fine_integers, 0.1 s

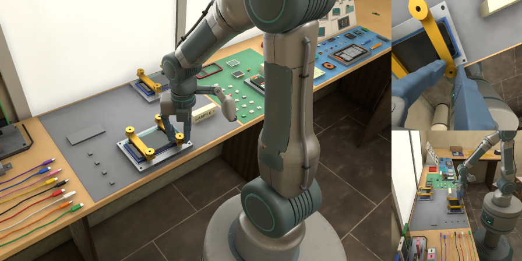R 350 -168 58, -5 -3 -100, -89 -45 6, 24. Base. Camera 22 474 760, 30 -67 -68, -88 -47 6
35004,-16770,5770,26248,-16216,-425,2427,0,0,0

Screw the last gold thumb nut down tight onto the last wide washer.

34982,-16230,5759,21599,-22138,-640,1521,1,1,-1
